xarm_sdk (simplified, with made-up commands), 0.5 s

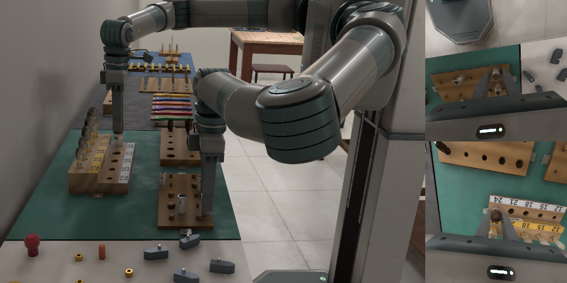R 632 -111 94, 0 0 -100, -1 100 0, 28. L 402 260 48, 0 0 -100, -1 100 0, 36. Base. Camera 489 1169 522, -10 -93 -34, -100 8 5
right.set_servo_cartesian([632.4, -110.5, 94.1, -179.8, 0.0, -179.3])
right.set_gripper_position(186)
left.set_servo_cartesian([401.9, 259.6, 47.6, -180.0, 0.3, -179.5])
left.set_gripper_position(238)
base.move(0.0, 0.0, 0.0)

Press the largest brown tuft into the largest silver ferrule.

right.set_servo_cartesian([632.7, -111.4, 90.8, -179.8, -0.2, -179.3])
right.set_gripper_position(0)
left.set_servo_cartesian([404.4, 259.5, 46.0, -180.0, 0.1, -179.5])
base.move(-0.1, 0.1, 0.0)
